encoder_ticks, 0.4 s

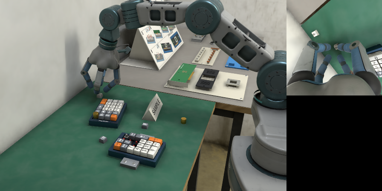R joints 100 -79 49 55 0 61 -108, 570 -370 45, 24 -9 -97, 6 99 -8, 35, tips 0 -27 157, 27 0 157, 0 27 157, -26 0 157. Torso joints 527. Base. Camera 405 638 530, 0 -89 -46, -100 -1 1
3185,1149,2609,2672,2048,2740,818,35,0,-27,157,27,0,157,0,27,157,-26,0,157,527,0,0,2048

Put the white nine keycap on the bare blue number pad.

2962,1394,2666,2552,2056,2971,939,32,0,-26,157,27,0,157,0,26,157,-26,0,158,527,0,0,2048
